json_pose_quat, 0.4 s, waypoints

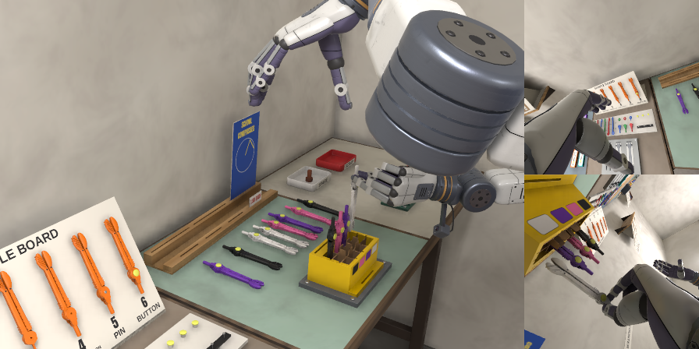R 430 -288 198, 93 -33 15, 33 94 2, 0, tips 15 38 124, 16 58 126, 6 45 64, -10 43 56, -22 42 52. L 523 20 432, 0 0 -100, -100 0 0, 96, tips 15 12 123, 21 -106 124, 4 -106 125, -13 -107 122, -28 -104 102. Base. Camera 444 787 643, 15 -91 -39, -98 -18 4
{"right": {"position": [0.430, -0.288, 0.198], "rotation": [0.748, 0.115, 0.643, -0.120], "gripper": 0.000, "thumb": [0.015, 0.038, 0.124], "index": [0.016, 0.058, 0.126], "middle": [0.006, 0.045, 0.064], "ring": [-0.010, 0.043, 0.056], "little": [-0.022, 0.042, 0.052]}, "left": {"position": [0.523, 0.020, 0.432], "rotation": [0.001, 0.708, -0.707, 0.000], "gripper": 0.096, "thumb": [0.015, 0.012, 0.123], "index": [0.021, -0.106, 0.124], "middle": [0.004, -0.106, 0.125], "ring": [-0.013, -0.107, 0.122], "little": [-0.028, -0.104, 0.102]}, "base": [0.000, 0.000, 0.000]}

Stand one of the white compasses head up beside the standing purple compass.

{"right": {"position": [0.429, -0.289, 0.150], "rotation": [0.747, 0.115, 0.644, -0.119], "thumb": [0.016, 0.045, 0.122], "index": [0.017, 0.050, 0.123], "little": [-0.021, 0.041, 0.052]}}
